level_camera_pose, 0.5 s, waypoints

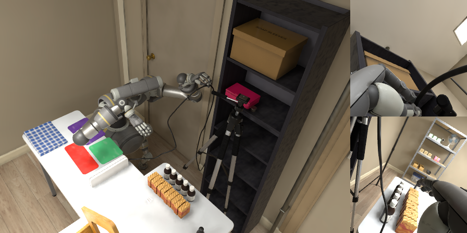R -134 1235 1265, 36 93 -6, 58 -27 -77, 81, tips 13 8 104, 21 116 86, 4 119 93, -14 117 87, -26 88 85. L 228 954 1359, 75 20 -63, -16 98 12, 0, tips 12 -28 106, 18 -42 105, 2 -38 106, -10 -38 102, -23 -40 92. Camera 2293, 3 66 75, 100 -4 0
R466809566536593494558473423081t500500500i500500500m500500500r500500500l500500500 L557738590575520437484598512000t500500500i500500500m500500500r500500500l500500500

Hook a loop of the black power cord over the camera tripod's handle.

Ri500499501m500502499l499503497 L565733587577516438488599510000t503474490i498511495m502506496
